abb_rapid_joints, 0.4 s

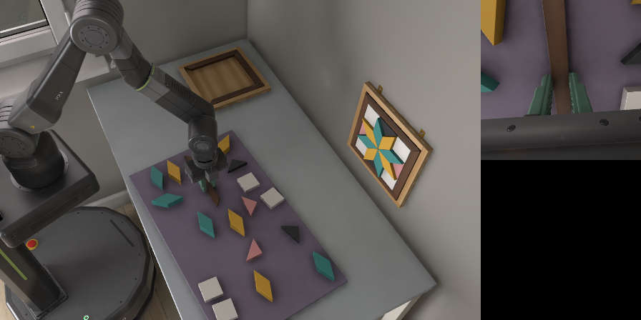R joints 40 49 90 0 41 -118, 394 -368 29, 0 0 -100, 98 -21 0, 20. Torso joints 433. Base. Camera -61 -997 1169, 41 44 -80, 73 -68 0
MoveAbsJ [40.3,48.6,89.9,0.1,41.2,-118.0], vmax, fine, tool0;
g_MoveTo 20.3;
Set_torso [433.3];
Set_base [0.0,0.0,0.0];

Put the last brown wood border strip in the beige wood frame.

MoveAbsJ [39.6,45.6,89.9,0.1,44.1,-117.3], vmax, fine, tool0;
g_MoveTo 0.2;
Set_base [0.0,-0.2,0.0];
